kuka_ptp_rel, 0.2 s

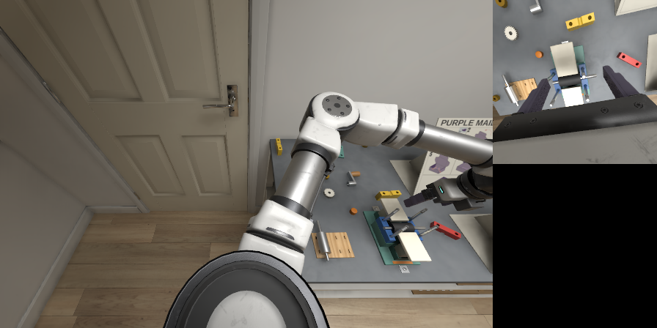R joints 21 101 96 90 91 88 -112, 521 -508 179, 22 0 -98, 4 -100 1, 94. Torso joints 685. Base. Head 0 50. Camera 247 0 672, 64 0 -77, 0 -100 0

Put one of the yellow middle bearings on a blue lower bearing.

PTP_REL {A1 0.32, A2 -3.46, A3 0.38, A4 -9.97, A5 -1.38, A6 -1.96, A7 8.57}
